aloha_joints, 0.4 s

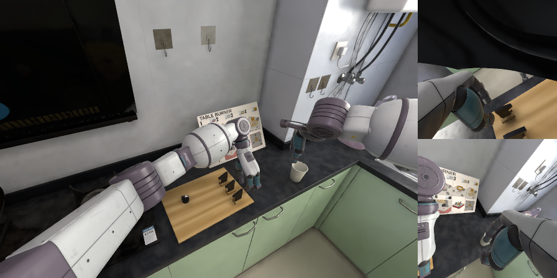R joints 103 60 -99 116 -128 75 -99, 678 -283 1095, 0 0 -100, 95 -30 0, 25, tips 21 35 153, 30 80 154, 6 80 155. L joints 72 5 -64 57 90 -99 -99, 674 -115 919, 0 0 -100, 83 55 0, 24, tips 22 -36 153, 30 -80 155, 6 -81 154. Torso joints 552. Base. Head 4 36. Camera 138 6 1547, 81 6 -59, 7 -100 0
[1.259, 0.087, -1.114, 0.991, 1.577, -1.719, -1.723, 0.20, 0.022, -0.036, 0.153, 0.030, -0.080, 0.155, 0.006, -0.081, 0.154, 1.804, 1.054, -1.730, 2.026, -2.240, 1.303, -1.733, 0.21, 0.021, 0.035, 0.153, 0.030, 0.080, 0.154, 0.006, 0.080, 0.155, 0.552, 0.000, 0.000, 0.000, 0.071, 0.630]

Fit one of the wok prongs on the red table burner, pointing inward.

[1.243, 0.115, -1.116, 1.030, 1.573, -1.724, -1.719, 0.17, 0.022, -0.039, 0.153, 0.030, -0.077, 0.155, 0.006, -0.080, 0.154, 1.805, 1.053, -1.730, 2.027, -2.240, 1.305, -1.732, 0.21, 0.021, 0.035, 0.153, 0.030, 0.080, 0.154, 0.006, 0.079, 0.155, 0.552, 0.000, 0.000, 0.000, 0.072, 0.630]
